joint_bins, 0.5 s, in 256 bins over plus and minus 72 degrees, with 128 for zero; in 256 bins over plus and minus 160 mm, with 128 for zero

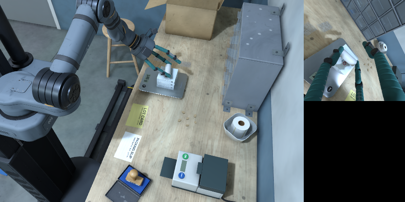R joints -1 -86 62 89 117 -60 69, 469 457 126, 77 13 -62, 61 10 78, 74. Torso joints 867. Camera 604 -376 928, -17 60 -78, 96 26 0

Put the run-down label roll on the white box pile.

128 128 131 126 127 128 129 146 128
